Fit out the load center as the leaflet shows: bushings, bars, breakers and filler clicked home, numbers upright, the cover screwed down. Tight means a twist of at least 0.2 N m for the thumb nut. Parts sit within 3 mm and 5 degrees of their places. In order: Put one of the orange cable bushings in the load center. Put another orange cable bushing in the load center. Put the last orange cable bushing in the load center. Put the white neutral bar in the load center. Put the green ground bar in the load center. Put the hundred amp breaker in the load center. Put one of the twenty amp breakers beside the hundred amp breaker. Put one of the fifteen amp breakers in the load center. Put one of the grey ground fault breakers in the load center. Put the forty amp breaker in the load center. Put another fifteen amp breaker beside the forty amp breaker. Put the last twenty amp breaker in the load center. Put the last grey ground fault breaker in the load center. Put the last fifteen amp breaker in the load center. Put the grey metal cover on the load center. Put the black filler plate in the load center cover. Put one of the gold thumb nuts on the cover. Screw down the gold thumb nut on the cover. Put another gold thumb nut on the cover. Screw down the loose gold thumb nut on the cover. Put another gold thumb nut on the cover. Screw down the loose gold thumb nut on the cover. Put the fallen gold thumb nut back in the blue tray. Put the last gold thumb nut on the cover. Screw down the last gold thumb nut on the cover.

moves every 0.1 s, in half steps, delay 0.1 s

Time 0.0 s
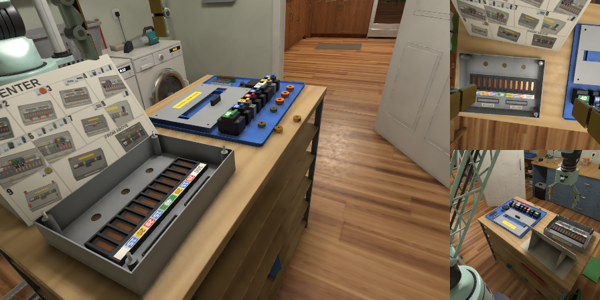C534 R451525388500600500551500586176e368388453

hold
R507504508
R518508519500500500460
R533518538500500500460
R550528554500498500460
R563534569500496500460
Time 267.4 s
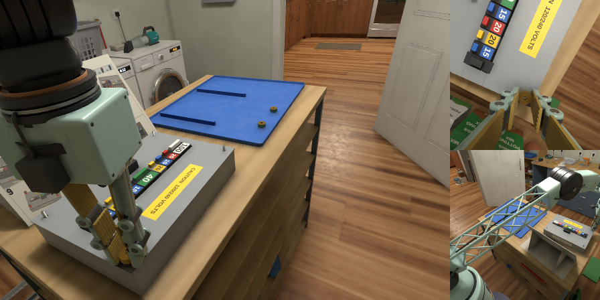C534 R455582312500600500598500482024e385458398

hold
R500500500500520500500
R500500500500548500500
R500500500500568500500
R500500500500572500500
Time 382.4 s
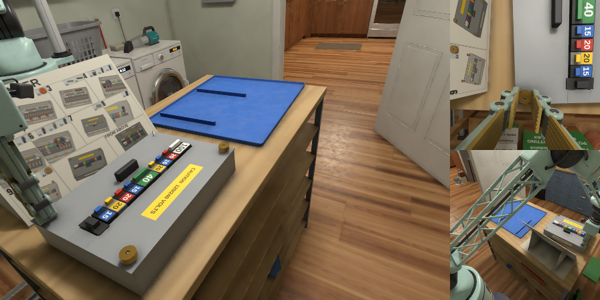C534 R406582338501600501577500437024e358415408

R500500500502556501500
R500500500502556501500
R500500500500558500500
R500500500500548500500
R500500500500528500500
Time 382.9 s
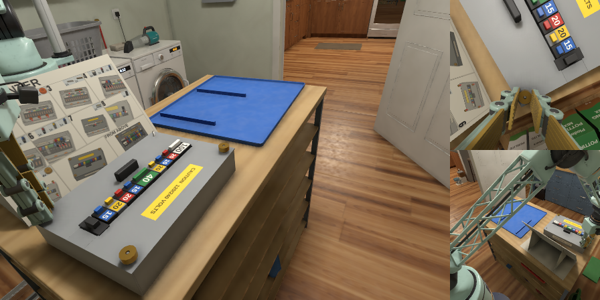C534 R406582338501600501539500408024e358415408

hold
hold
R500500500500504500518
hold
hold
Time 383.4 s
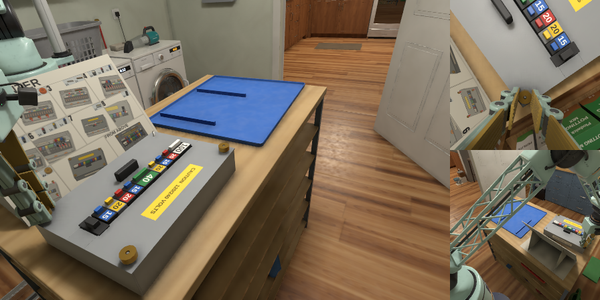C534 R406582338501600501533500406028e358415408

hold
hold
hold
R500482500
R503464504
R513438519500496500500
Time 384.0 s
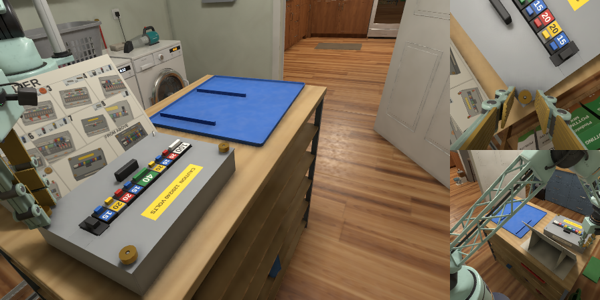C534 R406581338501600501532500405043e358415409

R523428540501492503500
R537426563499482502500
R546434581501474503500
R552446588502468501500
R555450590502466501500
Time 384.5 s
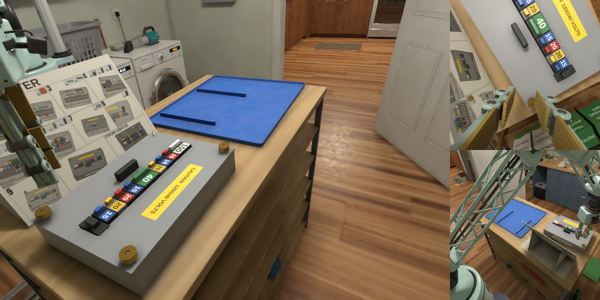C534 R412564349501600500543499410043e358403422

R556454592502466501500
R557452595502466501500
R556454592504466502500
R554454593504464500500
R554458592504464500500
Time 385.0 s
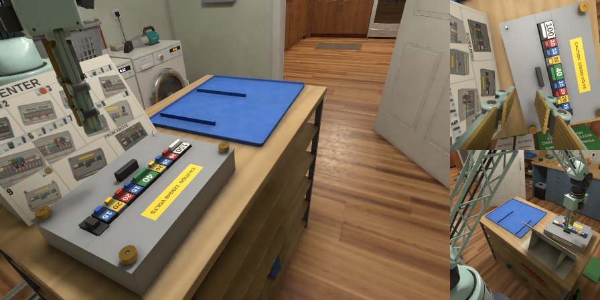C534 R427551373500600498568499426043e363392439

R553462589504468500500
R551468581503474499500
R545478574503480499500
R534492560504488500500
R527506546504494500500
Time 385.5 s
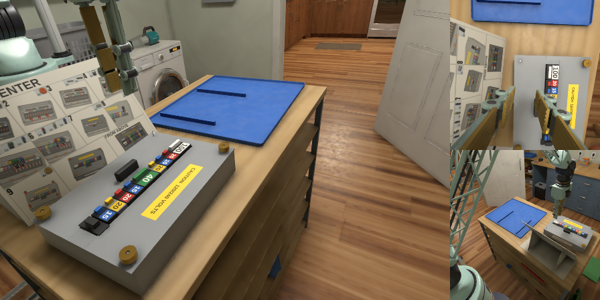C534 R440542394500600498584499446043e366386454

R516516527
R508518512503498499500
hold
R500504500
hold
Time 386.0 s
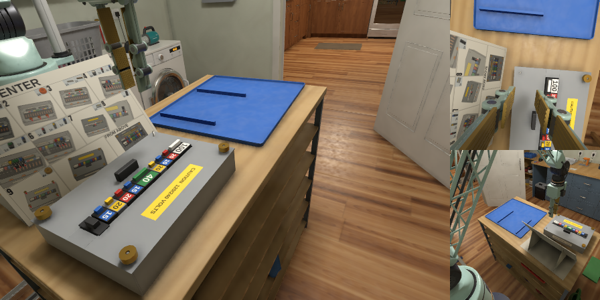C534 R444545401500600500586500449043e369387456

hold
hold
B500502500
B500506500
B500511500
B500516500
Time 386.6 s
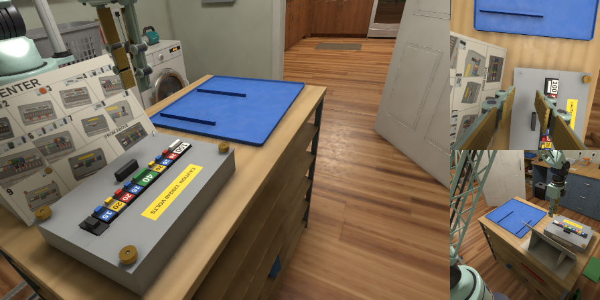C534 R444545401500600500586500449043e369387457

B500520500
B500525500
B500529500
B500533500
B500537500
